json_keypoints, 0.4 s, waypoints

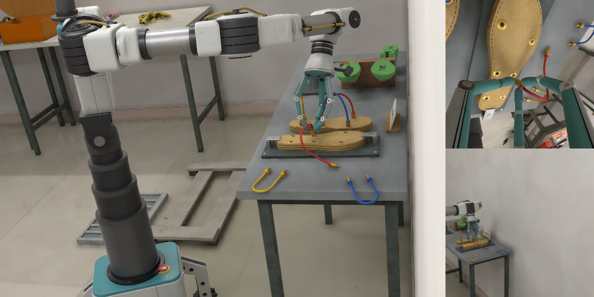R 593 -229 873, -33 -43 -84, -46 -71 54, 12, tips 0 -17 200, 10 3 197, -10 3 198. Base. Camera 232 -1623 1511, 7 91 -42, 98 -15 -16
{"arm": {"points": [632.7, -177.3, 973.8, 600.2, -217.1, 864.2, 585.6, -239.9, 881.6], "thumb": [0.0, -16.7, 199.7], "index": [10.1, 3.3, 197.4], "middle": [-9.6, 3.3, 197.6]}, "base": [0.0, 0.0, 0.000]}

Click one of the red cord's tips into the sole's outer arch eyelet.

{"arm": {"points": [635.2, -169.1, 964.7, 598.0, -221.6, 862.9, 589.0, -234.8, 874.9], "index": [0.9, 2.0, 194.4], "middle": [0.0, 2.8, 194.6]}, "base": [0.0, -0.2, 0.000]}
